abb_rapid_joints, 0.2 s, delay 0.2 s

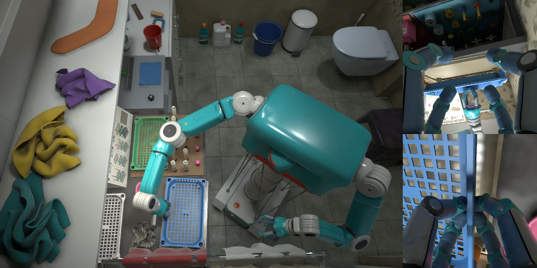R joints 62 47 -59 58 -87 87 -59, 542 -319 85, -15 24 -96, -22 -95 -20, 5, tips 0 -10 123, 9 0 123, 0 9 122, -10 0 122. L joints 20 28 -35 135 -143 86 131, 354 79 124, 37 -53 -76, 46 82 -34, 50, tips 0 32 123, 32 0 123, 0 -32 123, -32 0 123. Torso joints 525. Base. Camera 601 -95 1316, -35 -24 -91, -59 81 1
T_ROB_R: MoveAbsJ [62.1,47.4,-58.8,58.3,-86.6,87.1,-58.9], vmax, fine, tool0;
T_ROB_R: g_MoveTo 5.1;
T_ROB_R: Set_thumb [0.0,-9.8,122.6];
T_ROB_R: Set_index [8.6,0.0,123.0];
T_ROB_R: Set_middle [0.0,8.6,122.4];
T_ROB_R: Set_ring [-10.1,0.0,122.4];
T_ROB_L: MoveAbsJ [19.7,28.0,-34.8,135.5,-143.3,86.4,130.5], vmax, fine, tool0;
T_ROB_L: g_MoveTo 50.1;
T_ROB_L: Set_thumb [0.0,31.9,123.3];
T_ROB_L: Set_index [31.9,0.0,123.4];
T_ROB_L: Set_middle [0.0,-31.6,123.0];
T_ROB_L: Set_ring [-32.0,0.0,123.2];
Set_torso [525.2];
Set_base [0.0,0.0,0.0];

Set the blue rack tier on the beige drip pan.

T_ROB_R: MoveAbsJ [62.0,47.5,-58.8,58.5,-86.6,87.0,-58.8], vmax, fine, tool0;
T_ROB_R: g_MoveTo 21.1;
T_ROB_R: Set_thumb [0.0,-19.5,122.9];
T_ROB_R: Set_index [20.4,0.0,123.4];
T_ROB_R: Set_middle [0.0,19.4,122.7];
T_ROB_R: Set_ring [-19.9,0.0,122.7];
T_ROB_L: g_MoveTo 50.5;
T_ROB_L: Set_thumb [0.0,31.7,123.2];
T_ROB_L: Set_index [32.1,0.0,123.5];
T_ROB_L: Set_middle [0.0,-32.4,122.9];
T_ROB_L: Set_ring [-31.5,0.0,123.2];
Set_base [0.1,0.0,0.0];
